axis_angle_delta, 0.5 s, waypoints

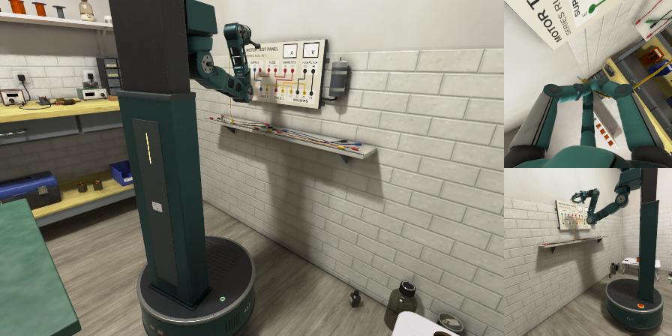R 535 107 1223, 69 65 -31, -71 53 -47, 0, tips 0 -3 147, 9 5 152, -10 6 151. Base. Camera -708 -665 1133, 82 44 -37, 48 -88 1

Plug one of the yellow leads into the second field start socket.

position: 1.0 -7.6 -10.1; rotation: -0.94 0.33 -0.08 17.6; gripper: 0.3; thumb: 0.0 -0.9 0.4; index: -0.2 -0.1 -0.1; middle: 0.2 -0.1 -0.1
base: 0.0 0.0 0.0
